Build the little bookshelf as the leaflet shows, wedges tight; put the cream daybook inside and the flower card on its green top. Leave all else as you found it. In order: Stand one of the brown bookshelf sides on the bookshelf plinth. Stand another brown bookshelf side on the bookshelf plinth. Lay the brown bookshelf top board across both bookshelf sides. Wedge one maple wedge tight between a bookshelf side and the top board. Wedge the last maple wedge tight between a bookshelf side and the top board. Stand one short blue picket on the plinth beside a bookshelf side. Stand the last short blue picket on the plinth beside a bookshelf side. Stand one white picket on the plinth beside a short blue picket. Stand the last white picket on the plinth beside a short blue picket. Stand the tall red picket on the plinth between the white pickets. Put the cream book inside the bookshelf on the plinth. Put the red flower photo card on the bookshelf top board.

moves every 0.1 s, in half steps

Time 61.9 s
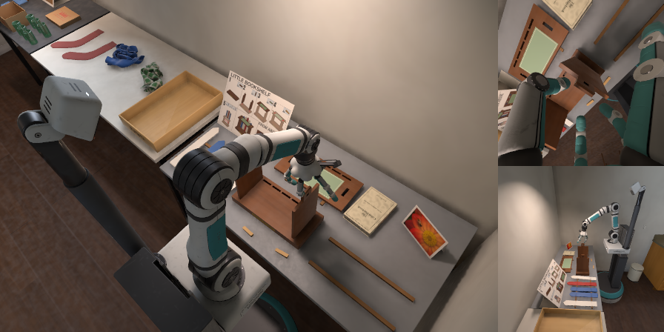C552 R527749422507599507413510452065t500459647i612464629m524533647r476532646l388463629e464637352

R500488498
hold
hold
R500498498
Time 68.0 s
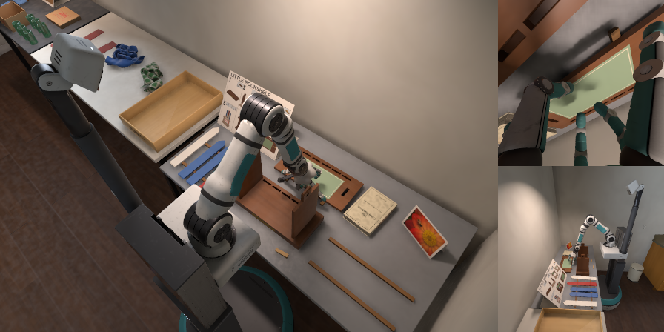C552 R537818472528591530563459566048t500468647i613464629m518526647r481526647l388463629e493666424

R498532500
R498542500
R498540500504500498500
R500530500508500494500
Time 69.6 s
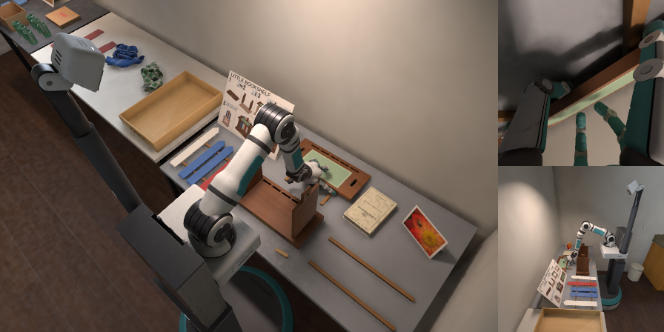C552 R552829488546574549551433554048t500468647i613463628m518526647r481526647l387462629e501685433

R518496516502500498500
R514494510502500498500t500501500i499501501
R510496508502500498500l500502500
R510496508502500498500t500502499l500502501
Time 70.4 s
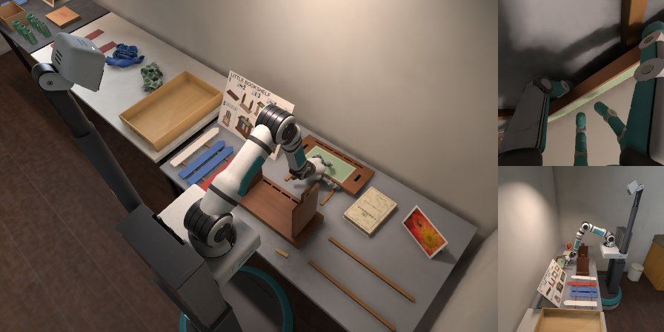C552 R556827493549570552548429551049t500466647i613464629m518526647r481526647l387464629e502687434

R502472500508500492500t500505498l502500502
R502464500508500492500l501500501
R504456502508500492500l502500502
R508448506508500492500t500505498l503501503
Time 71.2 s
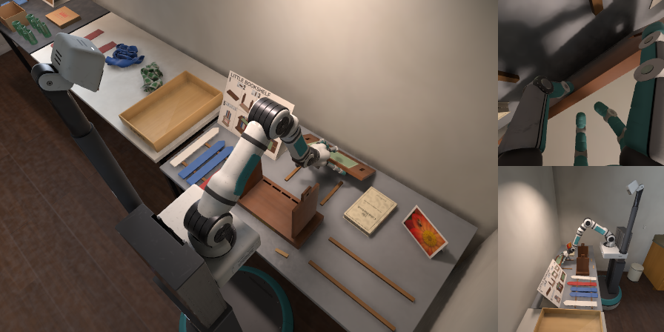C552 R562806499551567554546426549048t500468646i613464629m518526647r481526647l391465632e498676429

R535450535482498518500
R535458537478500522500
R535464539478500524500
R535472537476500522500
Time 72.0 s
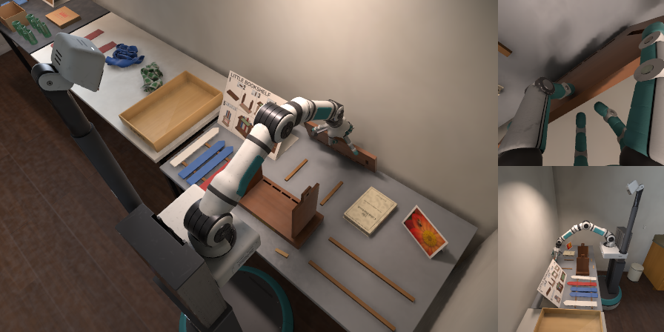C552 R577796515524593526564465568046t500470646i613464629m518526647r481526647l390465632e501684433

R526514525482500518500t500499500
R518526520488500512500
R512536512494500506500t500499501
R508542506t500499501l498499498
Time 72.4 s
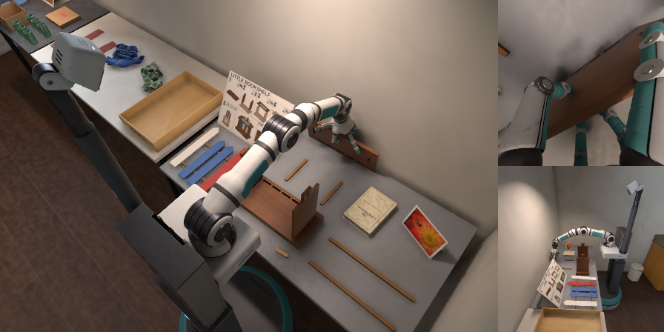C552 R580803519517597517566476571047t500469646i613464629m518526647r481526647l390464632e506702438

R506542502t500499501
R504538502l497499497
R502528500l496499496
R500518498500500500500
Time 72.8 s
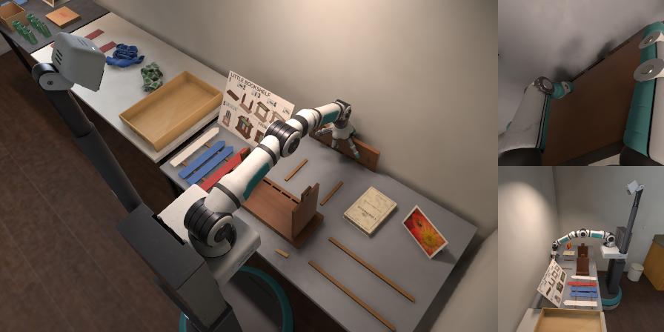C552 R581811519517597518566476571048t500468647i613464629m518526647r481526647l389464631e507710439

Rl497499497
R500500498l497499497
hold
Rl498499498
Rt500502500m499498500r501499500l499500499
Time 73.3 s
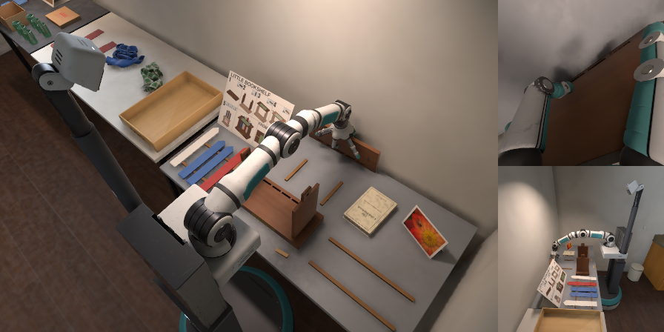C552 R581812520517597518566476571048t500468647i613464629m518526647r481526647l388464630e507711439

Rt500505500m497496500r503496500
Rt500509500m495493500r505494500
Rt500511500m494491500r506492500
Rt500511500m493490500r507491500l498499498
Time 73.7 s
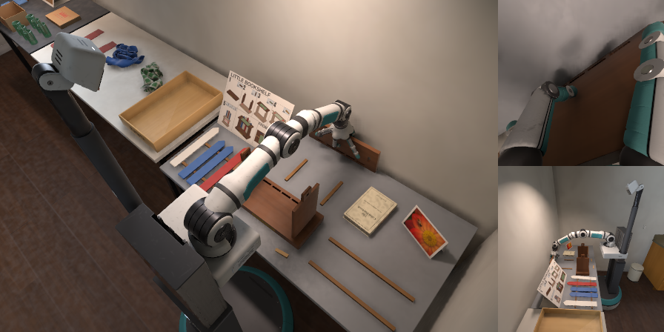C552 R581812520517597518566476571030t500479647i613464629m513519647r486520647l389464631e507711439

Rt500511500m493490500r507490500
Rt500506500m496495500r507491500
Rt500499499m496495499r503495499
Rt500505497m498496497
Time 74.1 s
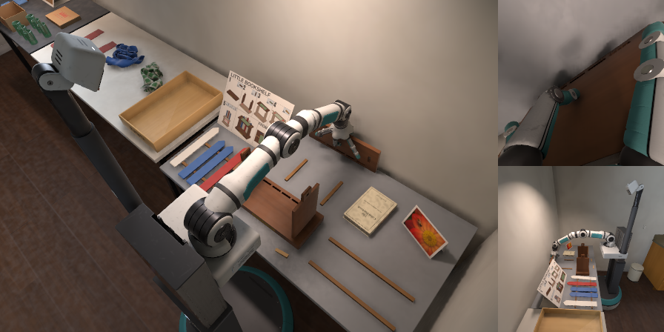C552 R581812520517597517566476571015t500482648i613464629m508512648r492512647l388464630e507711439

Rt500512494i496501503m495492495r503494496l502501502
Rt500519491i494502505m494491494r505492494l505502504
Rt500519490i494502505m494488493r506490493l508502507
Rt500516491i494502505l508502506
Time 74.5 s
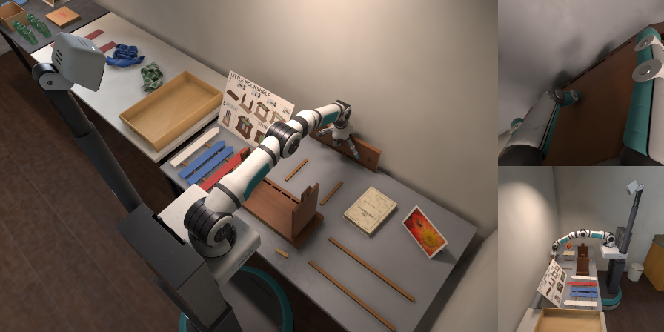C552 R581812520517597517566476571013t500486647i607466634m507513647r492513647l395466636e507711439

Rt500515491i494502505m495487493r505489493l505502504
Rt500514492i494502504m496488493r504489494l504501503
R500492498i494502504l505502503
R498486496i493502504m497488494r503490494l503501502
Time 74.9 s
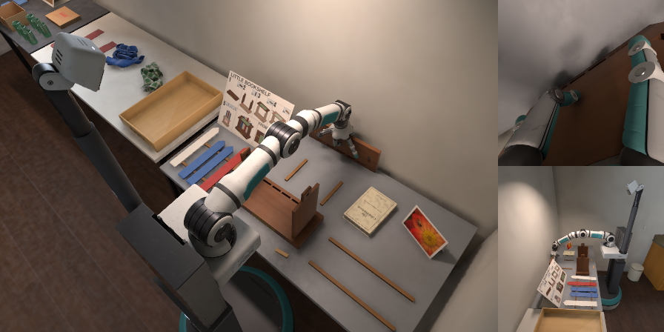C552 R581812520516597517566476571013t500486647i600468639m507512647r492512646l401468640e507711439

R496474494502500498500t500514492i493502504
R492456490504500496500i493502504r503490495l503501502
R490436486508500494500i495502503m497489494r502491495l503501502
R486418484512500490500i495501503
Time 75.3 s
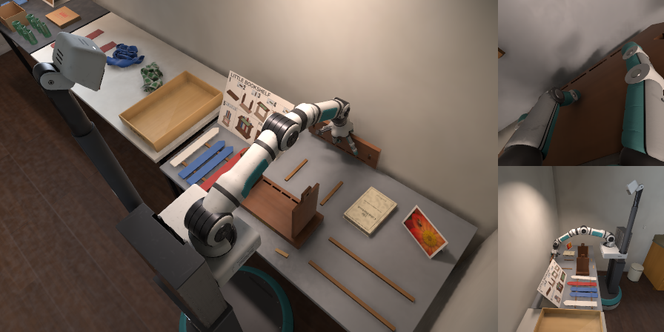C552 R580802518520596522565471570013t500485647i593470643m507512647r492512646l403469642e506699437

R484408480516500486500i496501502m498489495
R480406480518500484500r501491496
R476408478516500484500
R472408479516500484500
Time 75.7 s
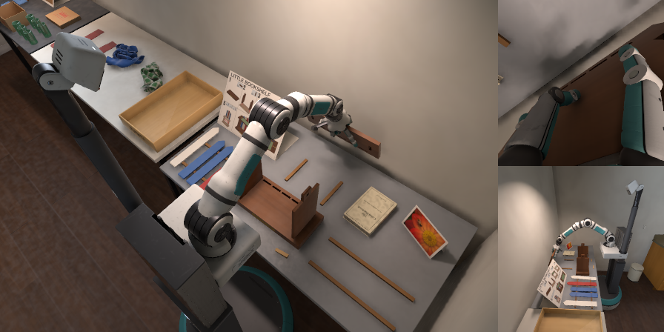C552 R575783514531589534561454565013t500485647i590471645m507512647r492512646l404469642e498676429

R466410479518498486500
R460412477520498486500m499489495
R456414477520498486500
R456414479520496486500
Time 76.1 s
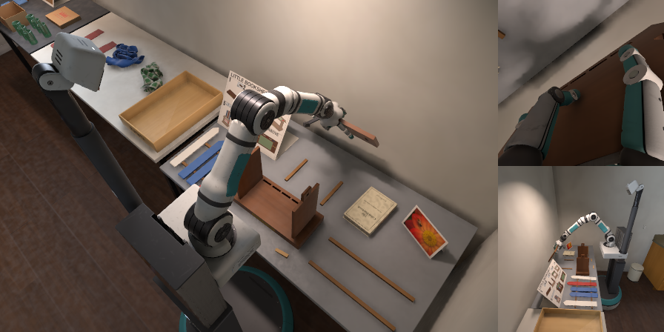C552 R567764511540579547554438558012t500484648i590471645m508511647r492511646l404469642e487659419

R456416479520498486500
R454420477518500486500m500489495r500492497
R447426473518500484500
R441434469516500482500
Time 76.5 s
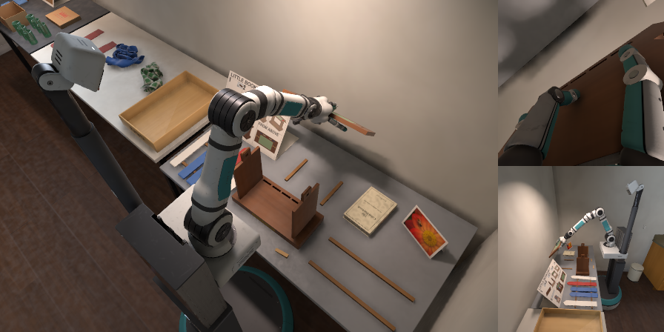C552 R556748506548566558545425548012t500484648i590471645m508511647r492511646l404469642e475647408

R433448463516502482500
R429458459514504482500
R425462455514504482500m500490495r499492496
R425464457514504482500
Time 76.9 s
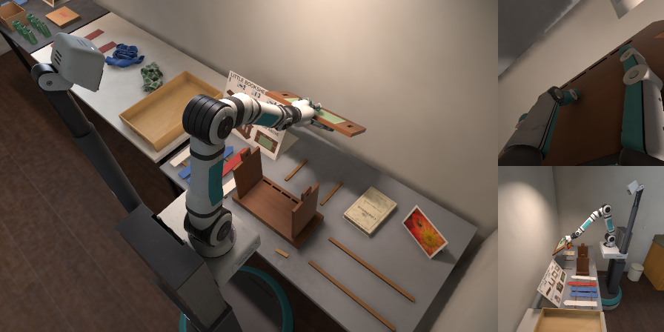C552 R540739498558552563535414538012t500484648i590471645m508510647r492511646l404469642e463639396

R431470461514502486500r499493497
R443474467512500488500t500516491
R460480475510500492500t500517490m500489495r499492497
R476486484506500494500
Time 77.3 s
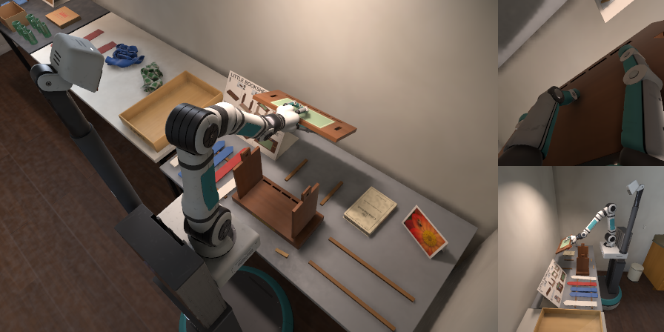C552 R529734492562542566529409530013t500484648i590471645m508510646r491511646l404469642e455637387

R488492492
hold
R500494496
hold
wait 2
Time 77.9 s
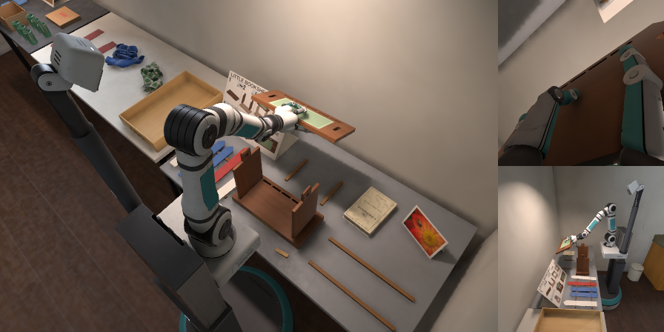C552 R528734491562541567528409530013t500483648i590471645m508510646r491510646l404469642e454637386

B498500500
Rt500518489m501490495 B492499500
B482498500
B472497500
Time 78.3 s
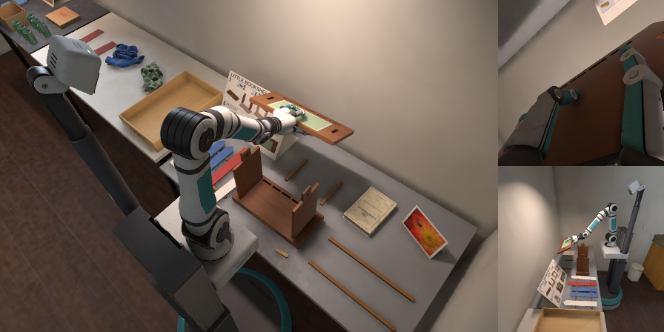C552 R526734487562541566528409530013t500483648i590471645m509510646r491510646l404469642e452637382

R496492492t500519489m500489496 B463496500
Rt500520488m500489495r500492496 B455495500
Rm500488495 B447495500
B442495500
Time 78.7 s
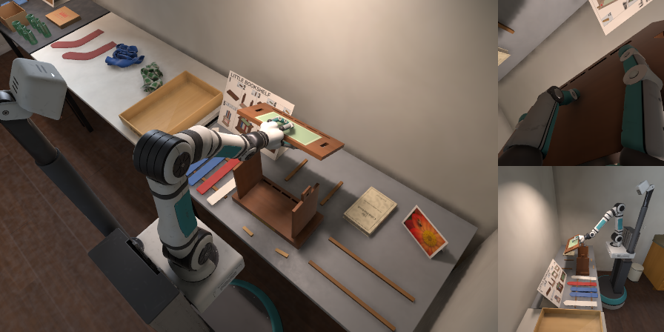C552 R513734470562541567528409530013t500484648i590471645m509510646r491510646l404469642e440636367

B438494500
B435493500
R502496496502500500500 B433493500
B433493500
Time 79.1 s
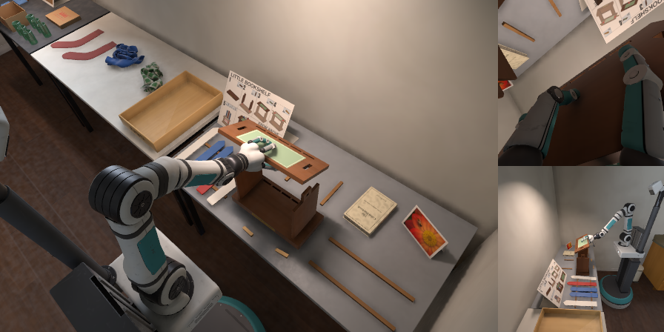C552 R495734447562541567528409530013t500484648i590471645m509510646r491510646l404469642e423637344

B435493500
R500496498m500489495r499493497 B438494500
B443495499
B449495499
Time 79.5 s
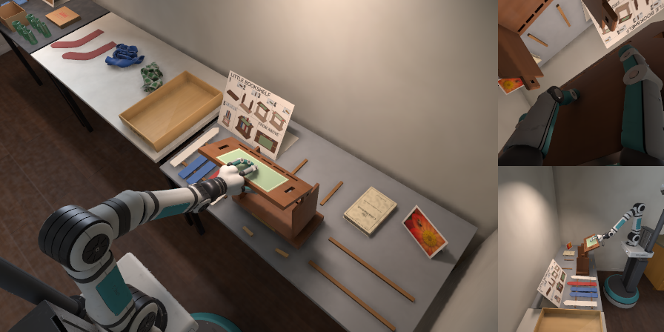C552 R479734425562541567528409530013t500484648i590471645m509510646r491510646l404469642e406637323

B456495500
B464496500
B474497500
Rt500521487m501489495 B483498500
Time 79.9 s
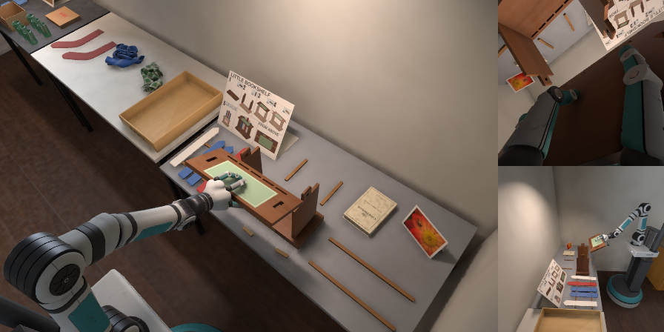C552 R470733414562541567528409530013t500484648i590471645m509510646r491510646l404469642e397637309

hold
hold
hold
hold
